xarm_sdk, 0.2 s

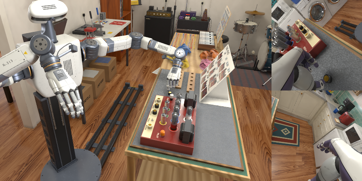R 524 -166 335, 0 0 -100, 100 0 0, 96, tips 15 -12 123, 21 106 124, 4 106 125, -13 107 122, -28 104 102. L 426 577 72, 1 0 -100, -33 94 0, 21, tips 15 -22 125, 15 -72 126, 7 -44 74, -10 -40 66, -21 -39 60. Base. Camera 1146 -461 788, -61 61 -51, 70 71 2
right.set_servo_cartesian([523.6, -166.5, 334.6, 180.0, 0.0, 90.0])
right.set_gripper_position(850)
right.move_thumb(14.9, -12.0, 123.1)
right.move_index(21.1, 105.6, 124.2)
right.move_middle(4.0, 106.3, 125.3)
right.move_ring(-12.5, 106.7, 121.6)
right.move_little(-28.1, 104.4, 102.2)
left.set_servo_cartesian([426.1, 577.2, 71.5, 180.0, 0.6, -160.7])
left.set_gripper_position(189)
left.move_thumb(14.6, -21.5, 124.6)
left.move_index(15.1, -72.2, 125.8)
left.move_middle(6.5, -43.6, 74.4)
left.move_ring(-9.9, -40.2, 65.8)
left.move_little(-21.5, -38.7, 59.7)
base.move(0.0, 0.0, 0.0)

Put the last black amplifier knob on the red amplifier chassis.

right.set_servo_cartesian([523.8, -166.8, 334.3, 180.0, 0.0, 90.0])
left.set_servo_cartesian([422.7, 586.6, 55.5, 179.6, 1.0, -159.2])
left.set_gripper_position(190)
left.move_thumb(14.5, -20.9, 124.0)
left.move_index(15.0, -71.9, 125.7)
left.move_middle(6.5, -43.2, 74.8)
left.move_ring(-9.9, -40.2, 65.6)
left.move_little(-21.2, -38.6, 59.7)
base.move(0.0, 0.1, 0.0)
